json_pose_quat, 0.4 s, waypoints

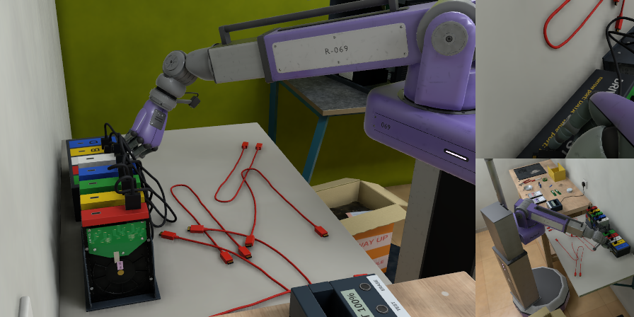R 441 -533 59, 42 -63 -66, 43 77 -47, 7, tips 15 30 122, 15 67 123, 6 37 87, -8 31 78, -18 32 70. Base. Camera 912 567 604, -52 -74 -43, -82 57 2
{"arm": {"position": [0.441, -0.533, 0.059], "rotation": [0.280, 0.145, 0.899, -0.304], "gripper": 0.007, "thumb": [0.015, 0.030, 0.122], "index": [0.015, 0.067, 0.123], "middle": [0.006, 0.037, 0.087], "ring": [-0.008, 0.031, 0.078], "little": [-0.018, 0.032, 0.070]}, "base": [0.000, 0.000, 0.000]}

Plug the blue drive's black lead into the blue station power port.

{"arm": {"gripper": 0.001, "thumb": [0.015, 0.035, 0.123], "index": [0.015, 0.062, 0.122], "little": [-0.018, 0.032, 0.071]}}
